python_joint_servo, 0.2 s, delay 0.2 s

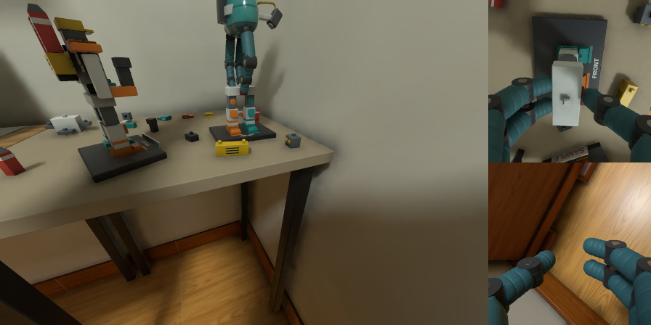R joints 41 -11 147 44 86 23 88, -127 -243 275, -62 -1 -78, 52 74 -42, 25, tips 0 -22 145, 12 21 147, -12 21 147. L joints 128 34 -89 70 -74 85 -100, 567 -15 890, 0 0 -100, -95 -30 0, 24, tips 0 20 145, 12 -21 147, -12 -21 147. Torso joints 370. Base. Head -3 29. Camera 184 -4 917, 87 -4 -49, -4 -100 0
right.servo_j([0.723, -0.200, 2.557, 0.765, 1.508, 0.408, 1.533])
right.gripper.move(0.025)
right.move_thumb(0.000, -0.022, 0.145)
right.move_index(0.012, 0.021, 0.147)
right.move_middle(-0.012, 0.021, 0.147)
left.servo_j([2.242, 0.589, -1.546, 1.227, -1.288, 1.482, -1.744])
left.gripper.move(0.024)
left.move_thumb(0.000, 0.020, 0.145)
left.move_index(0.012, -0.021, 0.147)
left.move_middle(-0.012, -0.021, 0.147)
torso.move(0.370)
base.move(0.000, 0.000, 0.000)
head.move(-0.044, 0.513)

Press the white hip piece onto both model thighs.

right.servo_j([0.722, -0.200, 2.557, 0.764, 1.508, 0.408, 1.534])
right.gripper.move(0.026)
right.move_thumb(0.000, -0.021, 0.146)
left.servo_j([2.247, 0.588, -1.542, 1.224, -1.285, 1.488, -1.745])
left.gripper.move(0.009)
left.move_thumb(0.000, -0.001, 0.136)
left.move_index(0.012, -0.004, 0.141)
left.move_middle(-0.012, -0.004, 0.141)
